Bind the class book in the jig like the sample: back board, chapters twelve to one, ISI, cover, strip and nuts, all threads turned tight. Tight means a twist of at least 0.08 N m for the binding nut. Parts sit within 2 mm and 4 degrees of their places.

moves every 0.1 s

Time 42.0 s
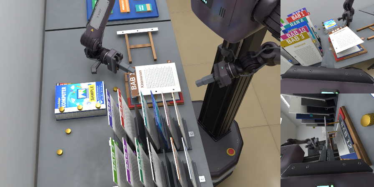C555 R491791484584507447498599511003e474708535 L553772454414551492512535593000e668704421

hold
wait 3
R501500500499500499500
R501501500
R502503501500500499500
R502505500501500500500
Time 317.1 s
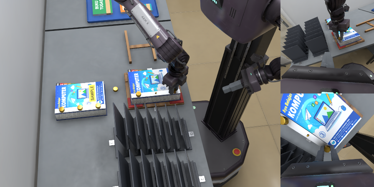C555 R533797463500600500574500567020e482706513 L577768443414551492512535593000e671693397

R501500501500551500500e499499499
R501500501500548500500
R501500501500530500500
hold
hold
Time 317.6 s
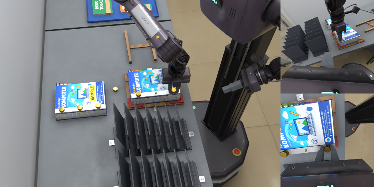C555 R533797463500600500600500508020e483707514 L577768443414551492512535593000e671693397

R500500501500500500500
R500500501500500500510
hold
hold
hold
R501499501500497500500
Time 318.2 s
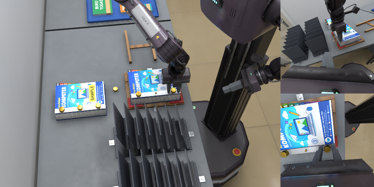C555 R533797463500600500600500509030e483707514 L578768443414551492512535593000e671693397

R501499501500479500500e496492495
R500499501500459500500
R500499501500450500500
R500500501500449500500
R500500501500449500500e495485489
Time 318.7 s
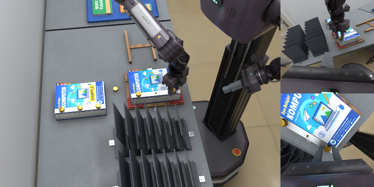C555 R533797463500600500563500578030e481702509 L578768443414551492512535593000e671693397

R501499502500449499500
R500499501500449500500
R500500501499449500500
R500500501499449500500e498483487
R500499501500449500500
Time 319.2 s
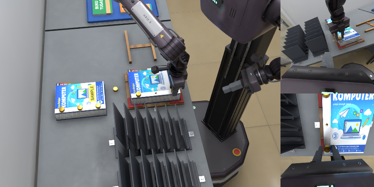C555 R533797463500600500471500596030e480694503 L577768443414551492512535593000e671693397

R500499501500449500500
R501500501500449500500
R500499501500448500500
R500499502500448500500e503483485
R500500501500449500500
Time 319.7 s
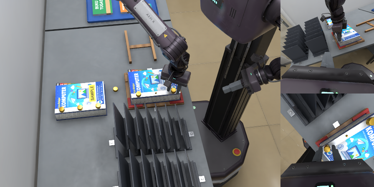C555 R533797463500600500404500529030e480685495 L578768443414551492512535593000e671693397

R501500501500449500500e502493493
R501499501500449500500e499500501
R500499502500449499500e499498501
R500500502500449499500e499499501
R500500501500449500500e500499499
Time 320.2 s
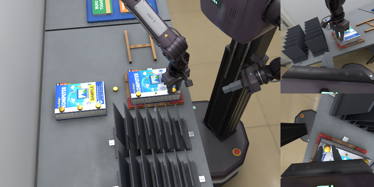C555 R533797463500600500422500437030e481683493 L577768443414551492512535593000e671693397

R500499501500449500500e500500500
R500499501500449500500e500501501
R500500501499449500500e500497499
R500500501499449500500
R500499501500448500500
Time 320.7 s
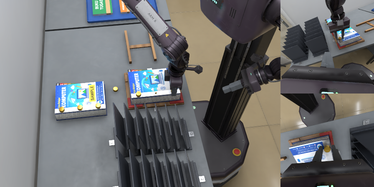C555 R533797463500600499499499400030e481681491 L577768443414551492512535593000e671693397

R501499501500452500500
R501500501500471500500
R500500502500490500500
hold
hold
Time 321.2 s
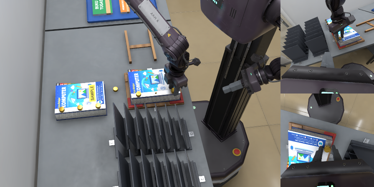C555 R533797463500600500544500410030e483676487 L578768443414551492512535593000e671693397

R500499501500500500470
hold
hold
hold
R500500501
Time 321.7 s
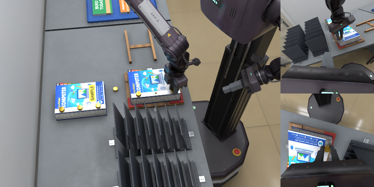C555 R533797463500600500544500410020e483676487 L578768443414551492512535593000e671693397

hold
R500500501500504500500
R500500501500522500500
R500500501500542500500
R500500501500550500500
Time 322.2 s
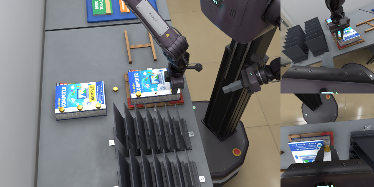C555 R533797463500600500503500400020e482680490 L578768443414551492512535593000e671693397

R500500501500551500500
R500500501500551500500
R500500501500551500500
R500500501500552500500
R500500501500552500500
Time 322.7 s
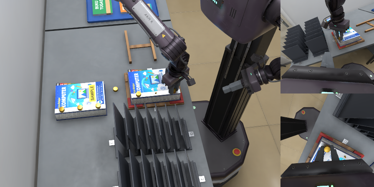C555 R533797463500600500418500442020e480689499 L578768443414551492512535593000e671693397

R500500501500551500500
R500500501500551500500
R500500501500551500500
R500500502500551501500
R500500502500552500500
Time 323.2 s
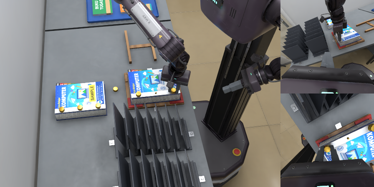C555 R533797463500600500406500535020e480698506 L578768443414551492512535593000e671693397

R501500502500552500500
R501500501500551500500
R501500501500551500500
R501500501500551500500e503510508
R501500501500552500500e501504503
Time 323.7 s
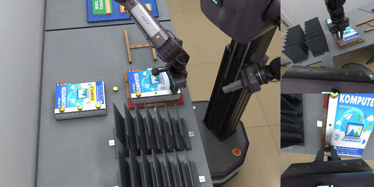C555 R533797463500600500478500597020e482706512 L577768443414551492512535593000e671693397

R501500501500552500500e500501501
R501500501500551500500e501502502
R501500501500551500500e500500500
R500500501500552500500e500500500
R500500501500552500500e499499500
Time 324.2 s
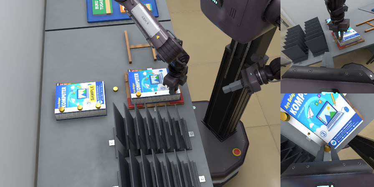C555 R533797463500600500569500573020e482706513 L578768443414551492512535593000e671693397

R500500502500552500500
R500500501500552500500e500500500
R500500502500548500500
R500500501500530500500e500501501
hold
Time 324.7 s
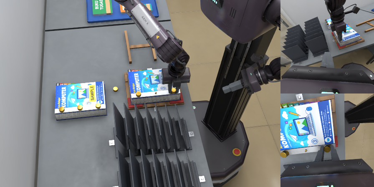C555 R533797463500600500600500506020e483707513 L578768443414551492512535593000e671693397

R500500501500502500500
hold
R500500501500501500522
hold
hold
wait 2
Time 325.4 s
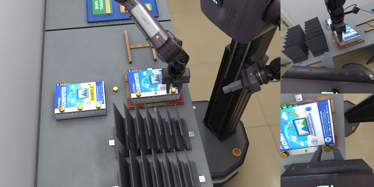C555 R533797463500600500600500505042e483707513 L578768443414551492512535593000e671693397

hold
R501498502
R500491502e496491496
R495485502500499500500e491482495
R480485505500497500500e487478508
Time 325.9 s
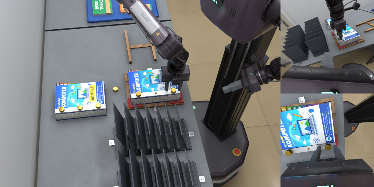C555 R531793463500600500600500506042e481703512 L578768443414551492512535593000e671693397

R463488509500495500500
R452493511500494500500
R448498512500493500500
R448501512500493500500
R449502511499493500500
